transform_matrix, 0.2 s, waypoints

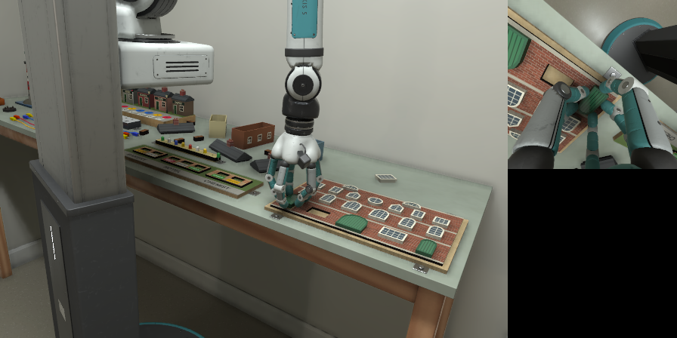R 275 -258 882, 0 0 -100, 2 100 0, 34, tips 0 -22 147, 30 -10 147, 13 18 147, -18 26 146, -31 -11 146. Base. Camera -316 -819 1244, 61 71 -35, 77 -63 6
matrix: -1.000 0.015 -0.005 0.275 0.015 1.000 0.000 -0.258 0.005 0.000 -1.000 0.882; gripper: 0.034; thumb: 0.000 -0.022 0.147; index: 0.030 -0.010 0.147; middle: 0.013 0.018 0.147; ring: -0.018 0.026 0.146; little: -0.031 -0.011 0.146
base: 0.000 0.000 0.000

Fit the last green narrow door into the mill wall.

matrix: -1.000 0.015 -0.005 0.276 0.015 1.000 0.000 -0.258 0.005 0.000 -1.000 0.879; gripper: 0.036; index: 0.030 -0.010 0.146; middle: 0.014 0.018 0.147; ring: -0.019 0.027 0.146
